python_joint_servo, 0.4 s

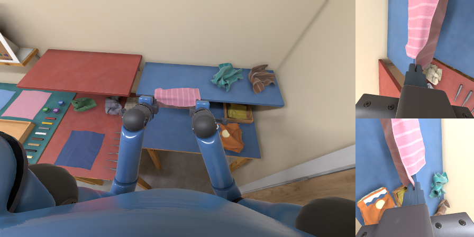R joints -33 1 133 -25 -85 -67, 507 -48 1202, 80 2 -60, 60 1 80, 2. L joints -10 -6 140 -7 -81 -84, 506 166 1202, 80 -2 -60, -60 1 -80, 2. Torso joints 844. Base. Camera 97 7 1754, 51 6 -86, 11 -99 0
right.servo_j([-0.580, 0.014, 2.313, -0.436, -1.491, -1.171])
right.gripper.move(0.002)
left.servo_j([-0.175, -0.109, 2.445, -0.117, -1.416, -1.462])
left.gripper.move(0.002)
torso.move(0.844)
base.move(0.000, 0.000, 0.000)

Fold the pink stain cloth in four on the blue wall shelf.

right.servo_j([-0.597, -0.014, 2.325, -0.444, -1.494, -1.155])
right.gripper.move(0.000)
left.servo_j([-0.180, -0.138, 2.457, -0.117, -1.416, -1.455])
left.gripper.move(0.000)
